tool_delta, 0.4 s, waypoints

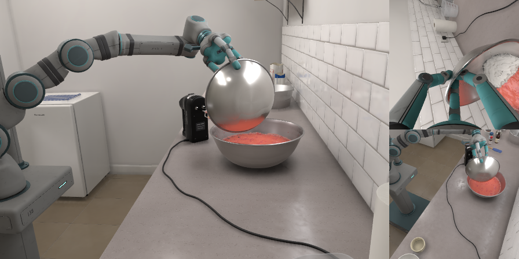R 126 120 1051, 44 45 -78, 21 79 58, 0, tips 0 -12 178, 7 4 178, -6 5 178. Camera 451, -1 28 96, 100 5 0

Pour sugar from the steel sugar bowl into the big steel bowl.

R500498503496501501517t500523486i473485479m525484479
